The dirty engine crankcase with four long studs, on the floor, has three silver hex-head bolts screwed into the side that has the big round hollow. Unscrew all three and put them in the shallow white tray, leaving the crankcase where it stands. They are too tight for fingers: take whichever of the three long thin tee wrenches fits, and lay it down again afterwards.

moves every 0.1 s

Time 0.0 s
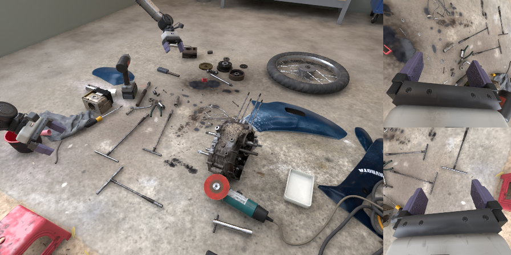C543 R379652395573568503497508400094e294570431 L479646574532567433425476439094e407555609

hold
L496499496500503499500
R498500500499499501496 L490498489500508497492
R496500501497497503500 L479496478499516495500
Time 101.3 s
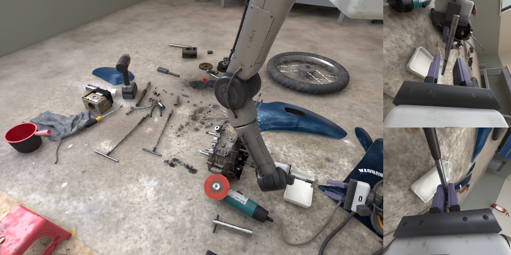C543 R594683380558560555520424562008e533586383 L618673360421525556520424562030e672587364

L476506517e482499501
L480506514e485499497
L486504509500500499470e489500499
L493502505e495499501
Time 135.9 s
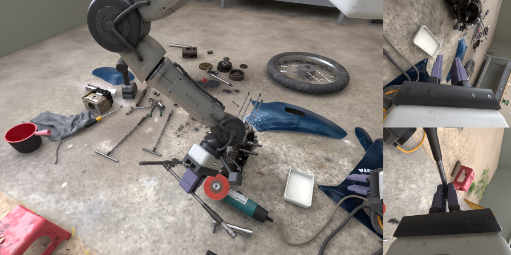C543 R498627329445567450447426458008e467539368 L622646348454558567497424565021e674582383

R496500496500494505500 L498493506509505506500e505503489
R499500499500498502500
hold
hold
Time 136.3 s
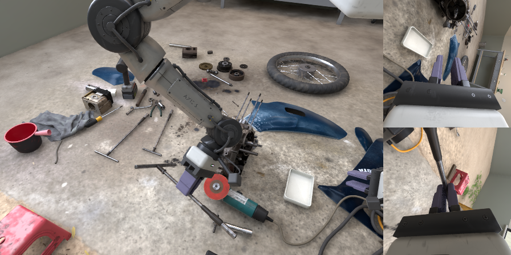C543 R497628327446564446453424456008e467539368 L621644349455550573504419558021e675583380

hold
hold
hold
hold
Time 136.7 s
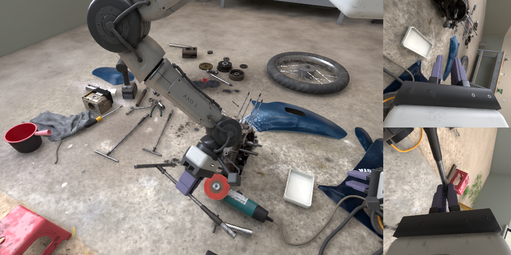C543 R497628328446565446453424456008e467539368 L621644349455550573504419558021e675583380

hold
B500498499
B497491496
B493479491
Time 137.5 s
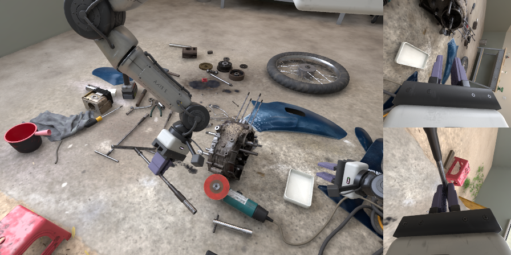C543 R473628346442565450450424459008e449539385 L599644359459550576508419558021e658583385

B484438474
B485438474
B488441475
L501500500 B490447477
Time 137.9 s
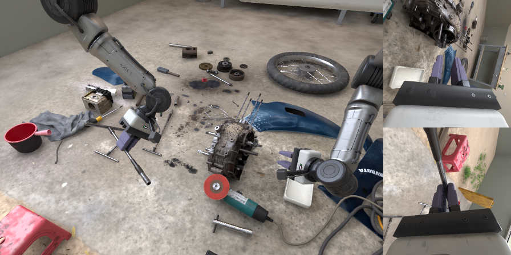C543 R447628367438565455447424463008e426539408 L573644370465550579513419557021e634583392

B492456481
B494467486
B497479492
hold
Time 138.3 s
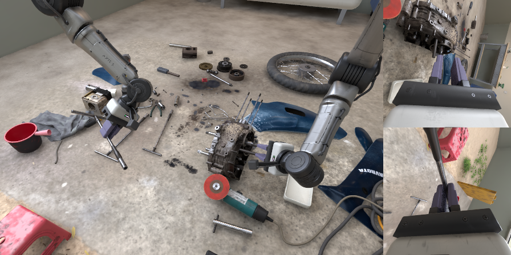C543 R433627378437565457446424465008e413539421 L560644377468550580515419557021e620583396

hold
hold
hold
hold
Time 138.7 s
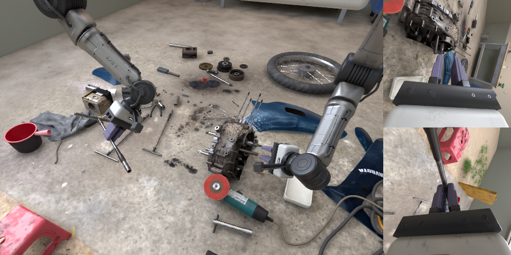C543 R437628375437565457446424465008e414539421 L563644375468551580514419557021e620583396

hold
hold
hold
hold
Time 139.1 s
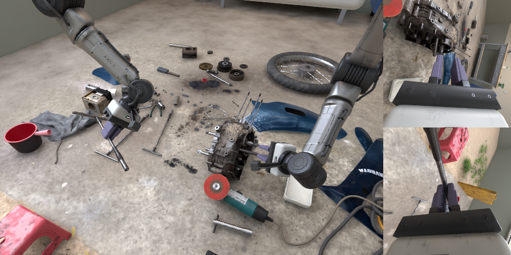C543 R435628376437565457446424465008e413539421 L562644376468550580515419557021e620583396

hold
L499501501
L497506504
L496512506
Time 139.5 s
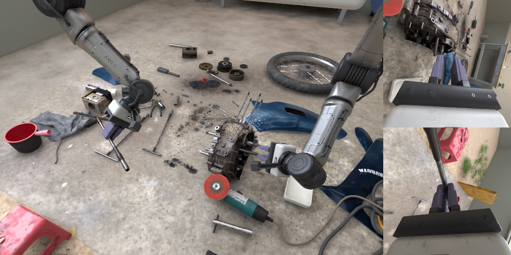C543 R435628376437565457446424465008e413539421 L562646376468550580515419557021e620583396

L496523509
L496532513
L495539517
L493541517
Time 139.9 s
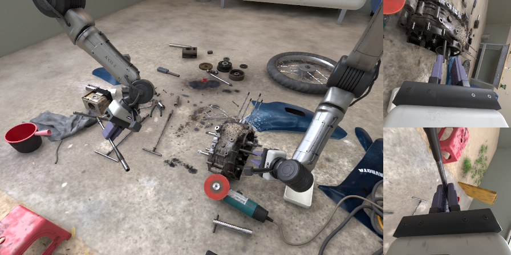C543 R436628376437565457446424465008e413539421 L560660382468550580515419556021e616584394

L493540517
L494536515
L496527511
L497517506
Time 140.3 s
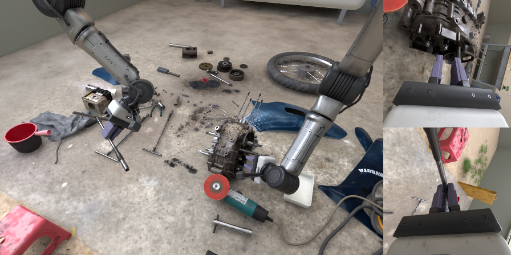C543 R435628376437565457446424465008e413539421 L557674388468550580515419556021e608586388

L499508503
hold
L500500500
hold
L499501500
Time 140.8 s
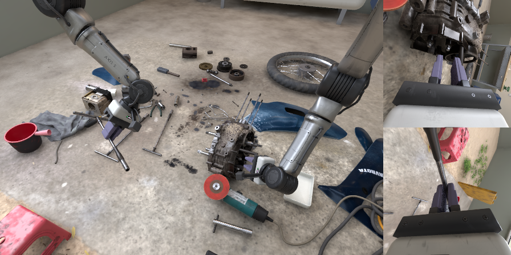C543 R435628376437565457446424465008e413539421 L557675389468550580515419557021e607586387

L498503504
L496505509
L494507513
L493508513
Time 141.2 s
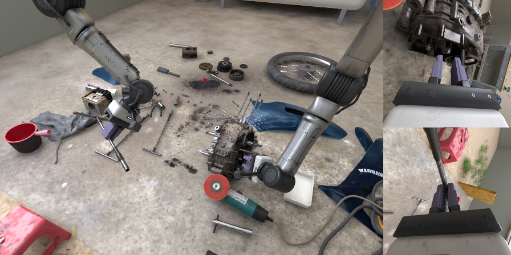C543 R435628376437565457446424465008e413539421 L556677392468550580515419557021e605586387

L495507511
L497505507
L498502504
L499501502
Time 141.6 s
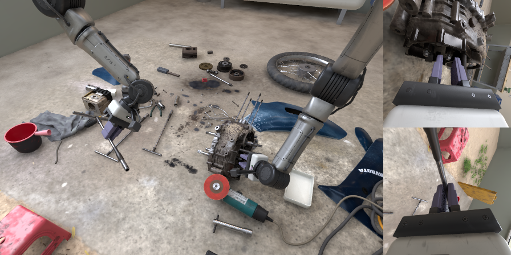C543 R435628376437565457446424465008e413539421 L554679395468550580515419557021e602587386

hold
hold
L500500500500500500479
hold
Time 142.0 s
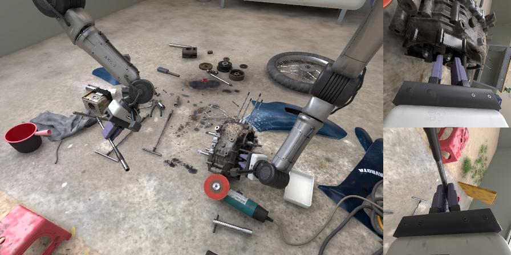C543 R435628376437565457446424465008e413539421 L554679396468550580515419557021e602586386

hold
hold
hold
hold
hold
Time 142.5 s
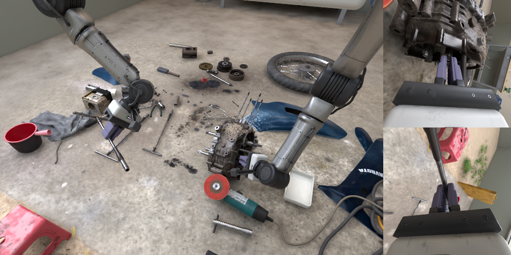C543 R435628376437565457446424465008e413539421 L554679395468550580515419557008e602586387

hold
L503500498
L507498496
L512497492
L519494487
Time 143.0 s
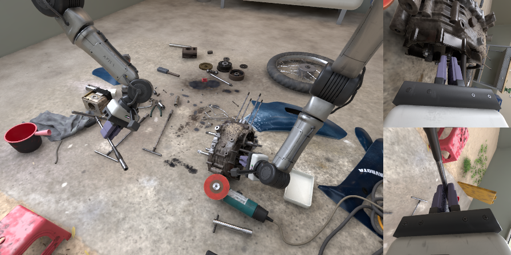C543 R434627377437564457446424465008e413539421 L555679395468551580515419557008e604587387

L528489481
L530487480
L529487484497503503500
L527490488493508506500
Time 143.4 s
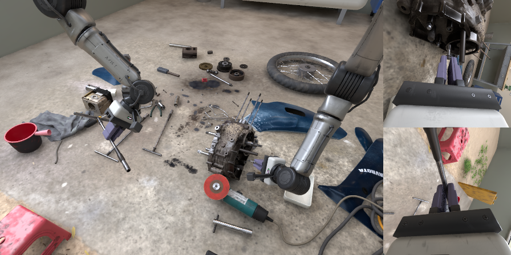C543 R436628376437565457446424465008e413539421 L566674387468551580515420557007e614586389

L529498494488516511500
L531506497483522514500
L533510498482526516500
L534511498482528516500
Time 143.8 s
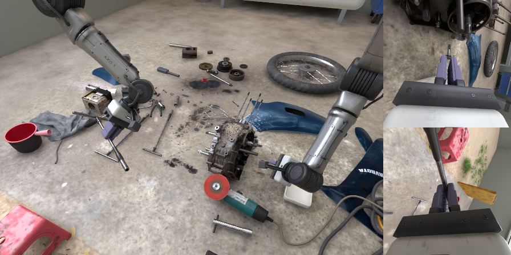C543 R435628376437565457446424465008e413539421 L580675385481564574549440564007e626584390

L533512498484530516500
L531512498485532515500e526494491
L530512497487532514500
L529512496489531513500
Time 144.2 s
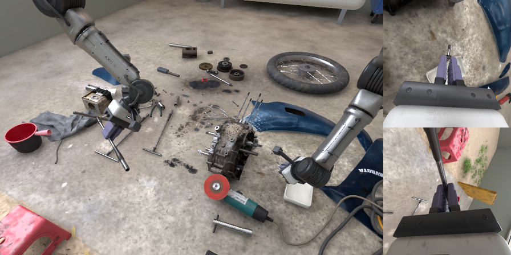C543 R435628376437565457446424465008e413539421 L594680384497577564584468543007e636581387

L529512496490531512500
L528512496491532512500
L527512496493533511500
L527512496494533510500
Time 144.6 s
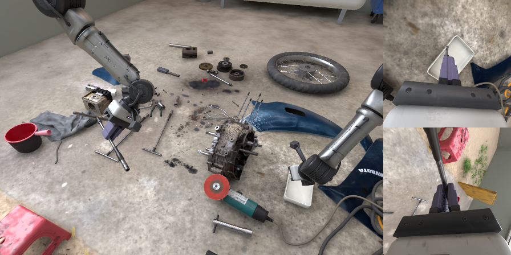C543 R435628376437565457446424465008e413539421 L606685382510585552599488501000e643580382

L525512495495532509500
L515508497497520505500
hold
L499500500
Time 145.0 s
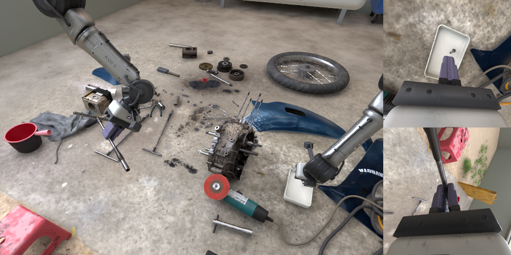C543 R436628376437565457446424465008e413539421 L613689381517588544596495472000e645579379

L499500500500500500500
hold
L500500500
hold
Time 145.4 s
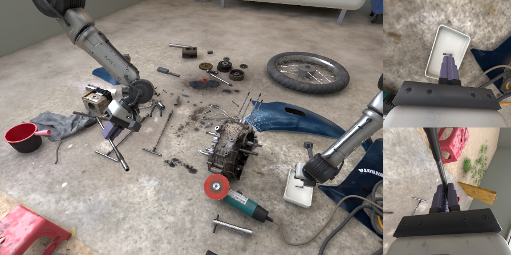C543 R435628376437565457446424465008e413539421 L613689381517588543596495472000e645579379

hold
hold
L498500500500499500500
L494497500501494500500
